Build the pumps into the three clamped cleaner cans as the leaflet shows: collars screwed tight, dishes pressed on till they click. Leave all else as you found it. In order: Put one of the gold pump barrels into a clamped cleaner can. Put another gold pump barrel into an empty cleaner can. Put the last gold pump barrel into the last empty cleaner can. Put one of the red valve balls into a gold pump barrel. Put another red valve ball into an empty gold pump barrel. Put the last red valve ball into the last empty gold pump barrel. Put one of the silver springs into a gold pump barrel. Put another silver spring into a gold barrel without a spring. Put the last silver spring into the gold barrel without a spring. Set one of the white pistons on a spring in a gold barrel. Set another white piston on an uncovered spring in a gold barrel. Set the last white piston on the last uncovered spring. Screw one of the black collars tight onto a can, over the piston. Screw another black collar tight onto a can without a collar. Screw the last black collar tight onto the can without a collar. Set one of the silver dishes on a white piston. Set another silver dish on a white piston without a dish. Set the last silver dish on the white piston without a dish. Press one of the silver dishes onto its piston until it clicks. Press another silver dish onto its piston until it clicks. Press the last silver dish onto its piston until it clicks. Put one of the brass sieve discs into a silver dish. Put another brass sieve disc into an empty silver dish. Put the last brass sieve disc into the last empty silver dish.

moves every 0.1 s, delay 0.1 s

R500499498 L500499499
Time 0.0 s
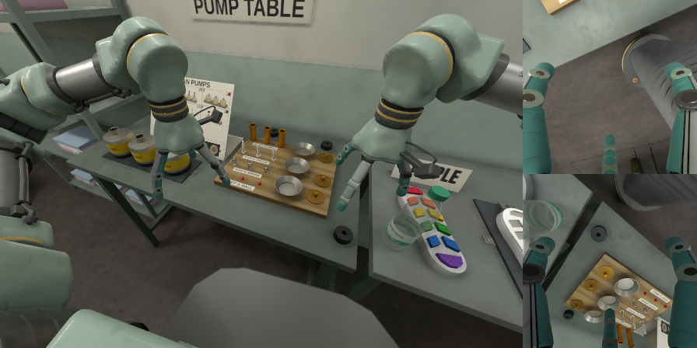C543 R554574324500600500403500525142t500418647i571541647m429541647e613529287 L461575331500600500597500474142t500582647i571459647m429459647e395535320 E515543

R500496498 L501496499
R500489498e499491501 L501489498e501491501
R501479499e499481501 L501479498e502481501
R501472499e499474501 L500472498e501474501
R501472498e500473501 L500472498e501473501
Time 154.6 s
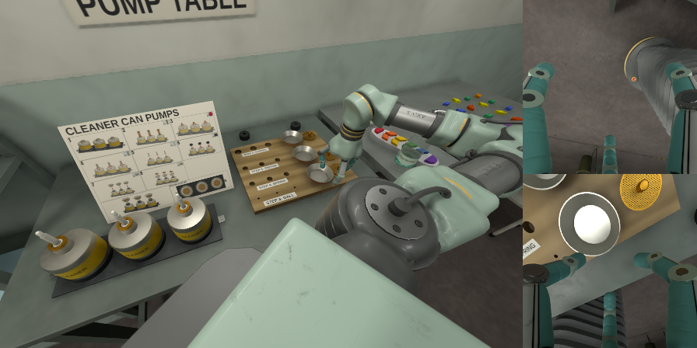C547 R565617362499600500578501438069t500457646i537521646m463521647e616556313 L386593203500600500536500593142t500582647i571459647m429459647e392548135 E450548

R568517510500475499500
R568518510500475499500
R568519510500474500500e504496487
R567519510500475500500e502501493
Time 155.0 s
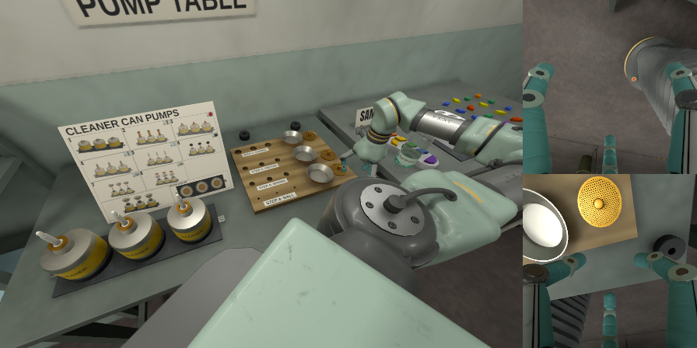C547 R588623366500600500593500463069t500457646i537521646m463521647e619553304 L386593203500600500536500593142t500582647i571459647m429459647e392548135 E450548

R564520510500476500500
R552519508501480499500
R538517505501484499500
R522511502501490499500
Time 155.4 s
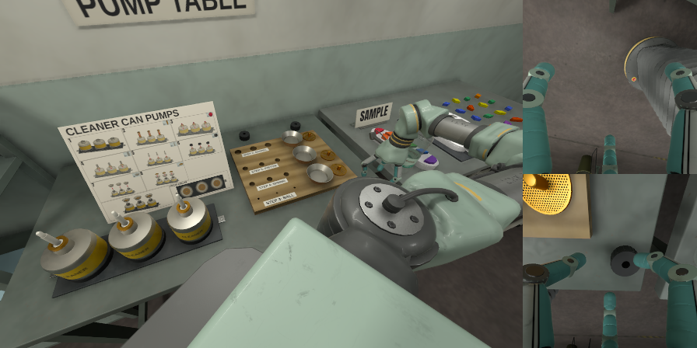C547 R609630369499600500599501489069t500457646i537521646m463521647e619553302 L386593203500600500536500593142t500582647i571459647m429459647e392548135 E450548

hold
hold
hold
R500498499500500500500
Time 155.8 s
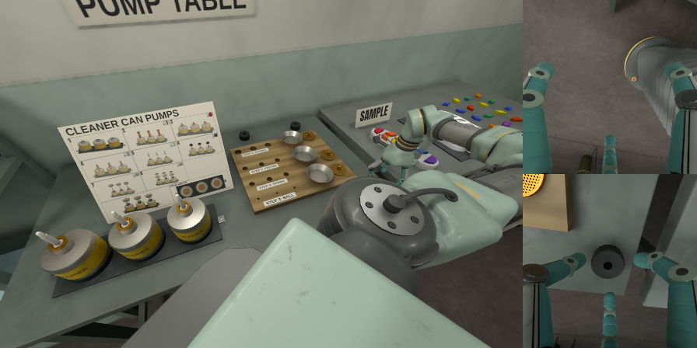C547 R614633370500600500600500498069t500457646i537521646m463521647e619554303 L386593203500600500536500593142t500582647i571459647m429459647e392548135 E450548

hold
hold
R499512498t500505500i496498500m504497500
R498523498
R498525498m504498500
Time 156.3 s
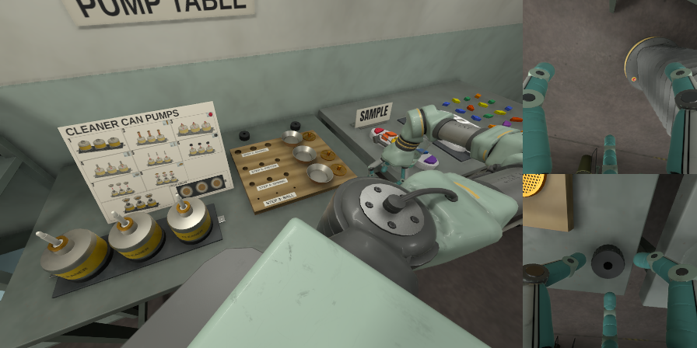C547 R614633370500600500600500498068t500458646i537521646m464521647e619554303 L386593203500600500536500593142t500582647i571459647m429459647e392548135 E450548

R499517499t500505500i496498500m505498500e499512501
Rt500505500i496498500m505498500e499509501
R500502499m505497500
Rt500505500i496498500m504497500
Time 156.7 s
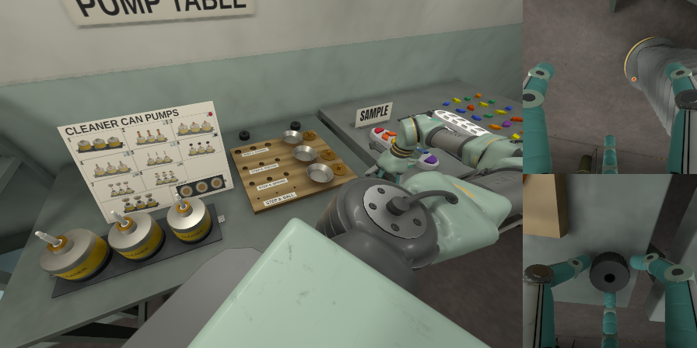C547 R613640370500600500600500498056t500465646i532518646m469518647e619558304 L386593203500600500536500593142t500582647i571459647m429459647e392548135 E450548

Rt500505500i496498500m504497500
Rm504497500
Rt500499500i497498500m501500500
Rt500505499i495497499m506496498
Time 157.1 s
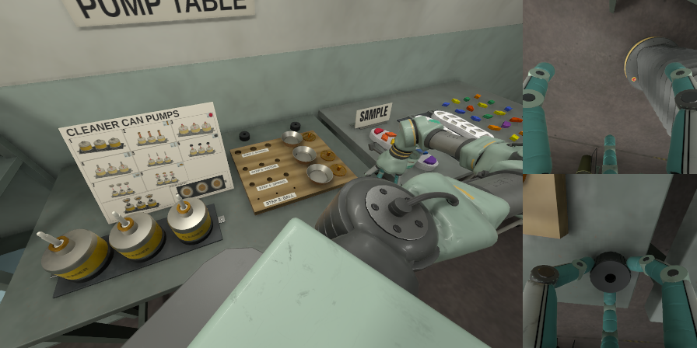C547 R613641370500600500600500497047t500469647i528517646m473516647e619560304 L386594203500600500536500593142t500582647i571459647m429459647e392548135 E450548

Rt500516495i482490493m519489492
Rt500526489i472484485m530482483
R500498499t500527487i468482482m533481480
R500493499
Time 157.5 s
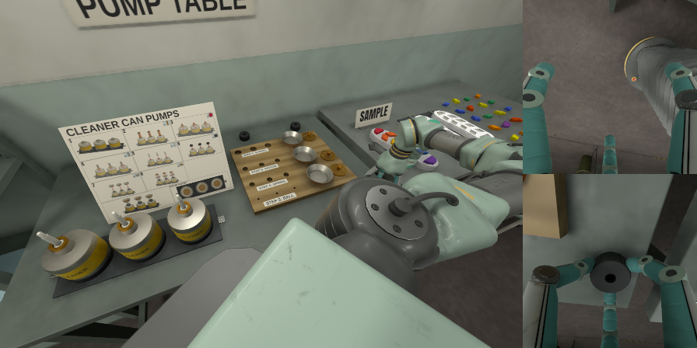C547 R613641370500600500600500498043t500471646i526516646m474515646e619559303 L386594203500600500536500593142t500582647i571459647m429459647e392548135 E450548

R500486498
R501482498t500525488i469481482m532480480
R501482499
R501487499
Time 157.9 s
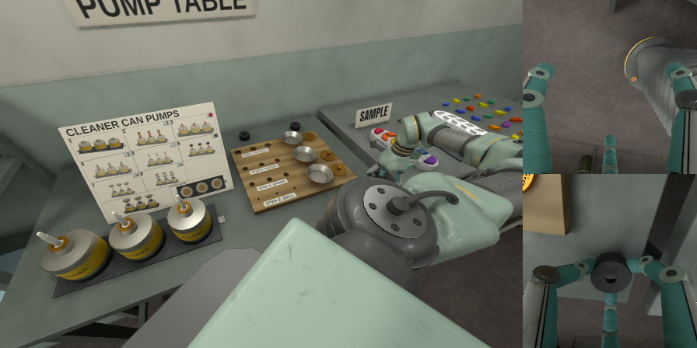C547 R613637370500600500600500498043t500472646i526516646m475516646e619557303 L386594203500600500536500593142t500582647i571459647m429459647e392548135 E450548

hold
hold
R500498499
hold
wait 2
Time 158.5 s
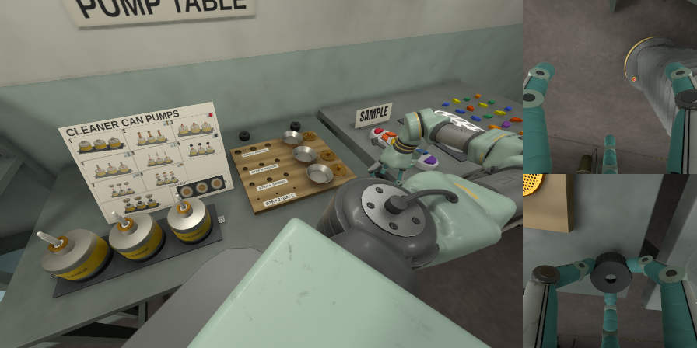C547 R613635370500600500600500498043t500472646i526516646m475516646e619556303 L386594203500600500536500593142t500582647i571459647m429459647e392548135 E450548

hold
R499499498
hold
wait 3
R495488498500497500500
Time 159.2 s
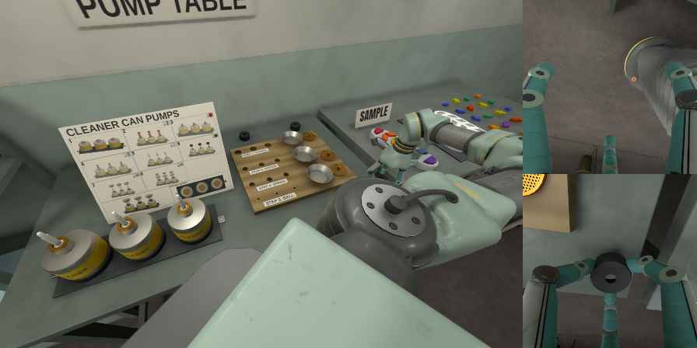C547 R613635370500600500600500498043t500472646i526516646m475516646e619556302 L386594203500600500536500593142t500582647i571459647m429459647e392548135 E450548

R488477498500494500500
R471467497500489500500m531479481e501483499
R456464495500486500500e500482501 Le501500500
R443466494500483500500e498485506
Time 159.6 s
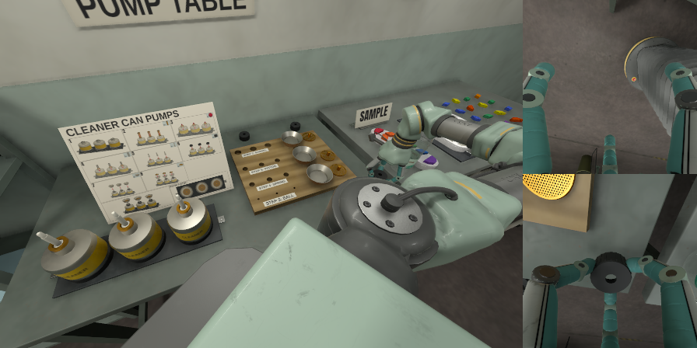C547 R608628369500600500600500505043t500472646i526516646m475516646e619552302 L386594203500600500536500593142t500582647i571459647m429459647e392548135 E450548

R436470494500482500500
R432474494499482501500
R431478494499483501500
R431481493500483501500e489496528
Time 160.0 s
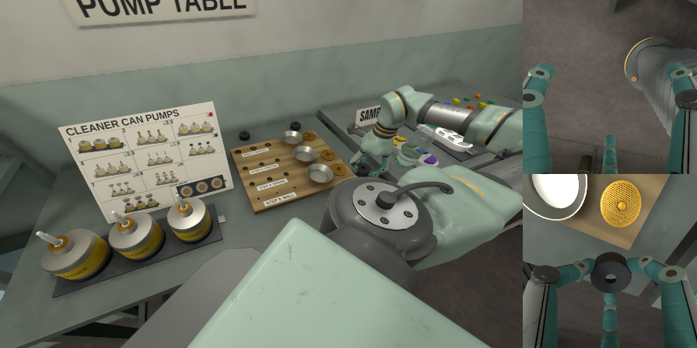C547 R587618368500600500597500525043t500472646i526516646m474515646e619547305 L386593203500600500536500593142t500582647i571459647m429459647e392547135 E450548

R430483493500482500500e486499534
R430484493500482500500e483502538
R430484494500482500500e479502543
R430486494500483501500e473503547
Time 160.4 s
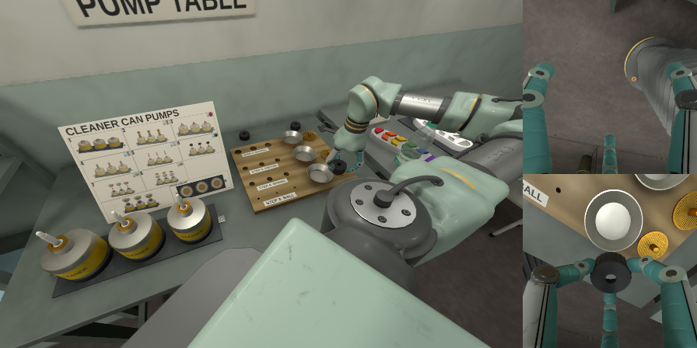C547 R563613366500600500590500544043t500472646i526516646m474515646e614545316 L386593203500600500536500593142t500582647i571459647m429459647e392547135 E450548

R429486494500483501500e470505549
R429487493500482501500e463507552
R429488493500482500500
R429488492500482500500
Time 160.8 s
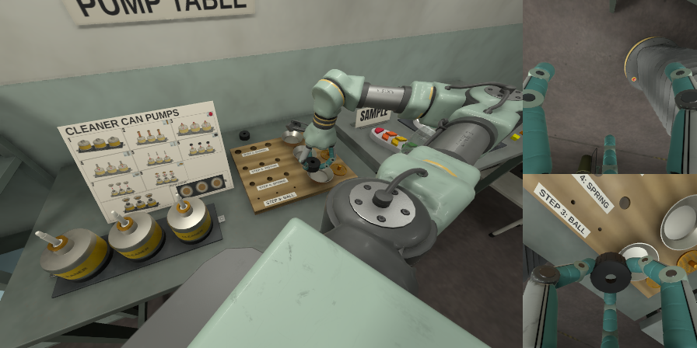C547 R540608364500600500579500562043t500472646i526516646m474515646e605546332 L386593203500600500536500593142t500582647i571459647m429459647e392547135 E450548

R430488492500483500500
R430488490500482501500
R430488489500482501500
R430488488500482501500
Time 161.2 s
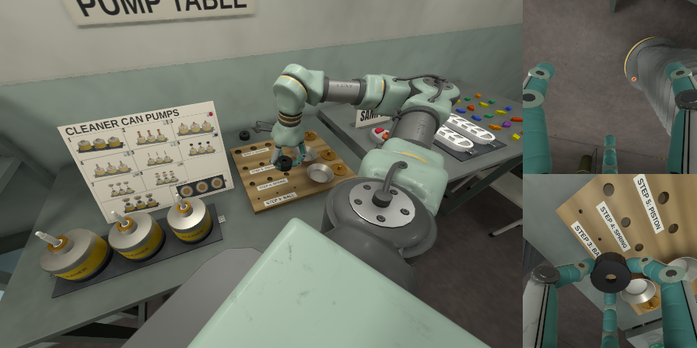C547 R516605361500600500565500576043t500472646i526516646m474515646e588549349 L386593203500600500536500593142t500582647i571459647m429459647e393547134 E450548

R430487487500483500500
R430488486500483500500
R430487485500483500500
R431488483500482501500e424495521
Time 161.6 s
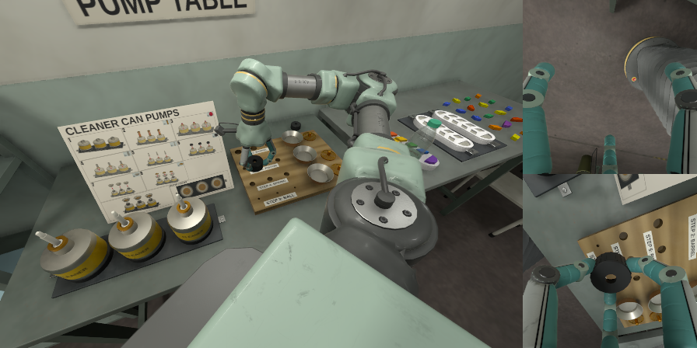C547 R493601357500600500548500588043t500472646i526516646m474515646e565552362 L386593203500600500536500593142t500582647i571459647m429459647e393547134 E450548

R432488481500482501500
R432488480500482501500
R433488478500482500500
R433487477500482500500
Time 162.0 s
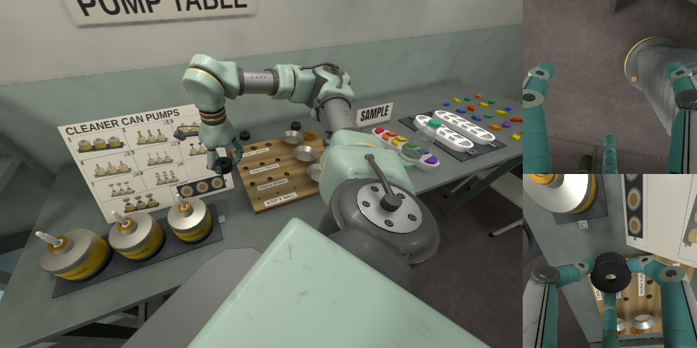C547 R470598351500600500529500596043t500472646i526516646m474515646e541550368 L386593203500600500536500593142t500582647i571459647m429459647e393547134 E450548

R434487475500482500500
R435488473500483501500
R436488471500483501500
R437488468500483501500e432491480
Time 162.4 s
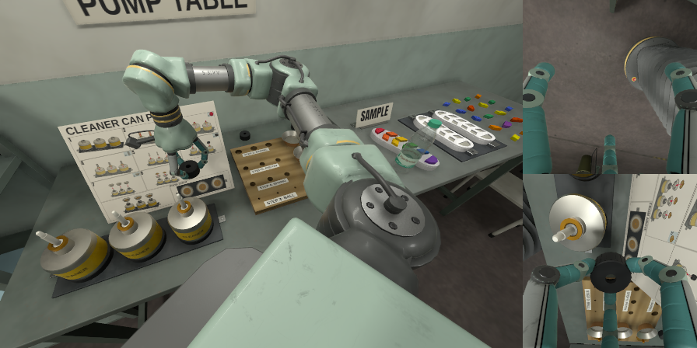C547 R447594343501600500509500600043t500472646i526516646m474515646e516546366 L386593203500600500536500593142t500582647i571459647m429459647e394547134 E450548

R438487467500482501500e432490475
R439488464500482501500e435489471
R440488463500482501500e438488467
R442489461500482501500e438488462
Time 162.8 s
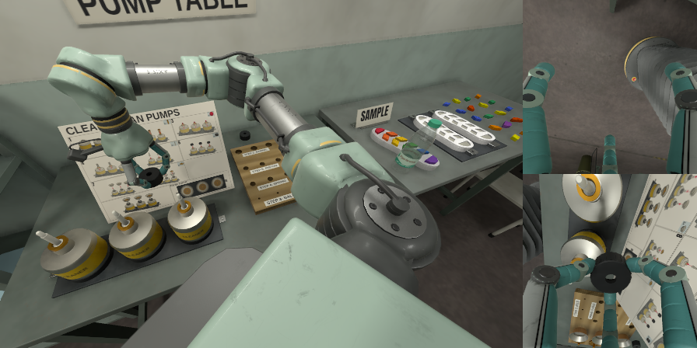C547 R426590332500600500488501599043t500472646i526516646m474515646e494542359 L387593203500600500536500593142t500582647i571459647m429459647e394547134 E450548

R443490459500482501500e441489458
R443490459500482501500e443489453
R443491459501483501500e444488447
R443493459501483501500e445490441
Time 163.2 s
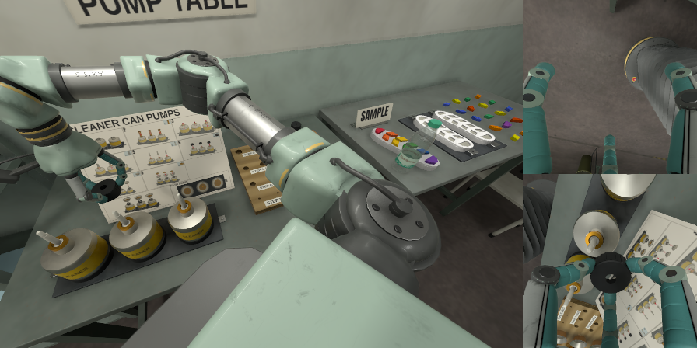C547 R406587319500600499468501595043t500472646i526516646m474515646e474538346 L387593203500600500536500593142t500582647i571459647m429459647e394547134 E450548

R444494459500483501500e448494436
R447498461500483501500
R450502464500484501500
R460507471500487501500
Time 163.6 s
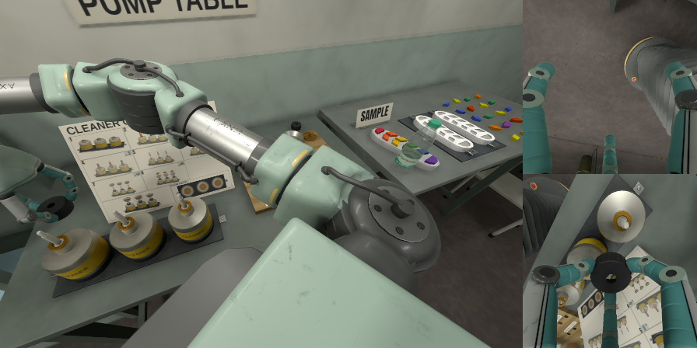C547 R388586306501600500450501587043t500472646i526516646m474515646e457535326 L387593203500600500536500593142t500582647i571459647m429459647e394547134 E450548

R471512479500489501500
R484512488
hold
hold
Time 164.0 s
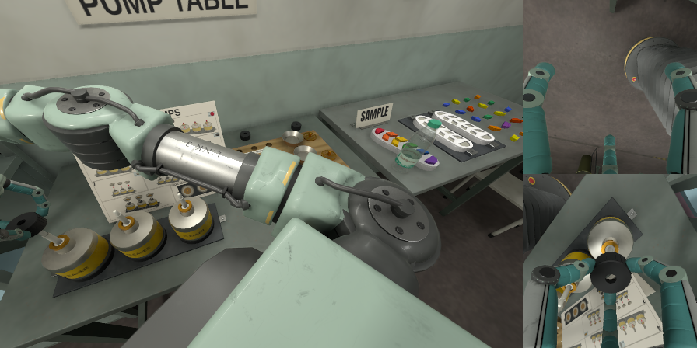C547 R377590299500600500440500580043t500472646i526516646m474515646e448537308 L387593203500600500536500593142t500582647i571459647m429459647e394547135 E450548

hold
hold
hold
hold
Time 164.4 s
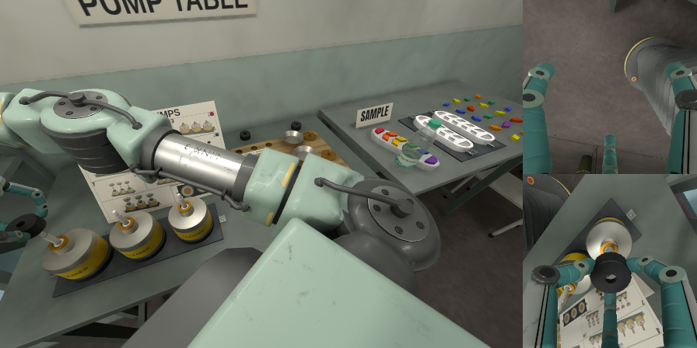C547 R377590299500600500440500580043t500472646i526516646m474515646e447537307 L387593203500600500536500593142t500582647i571459647m429459647e394547135 E450548

hold
R504499500
R505499501
hold
hold
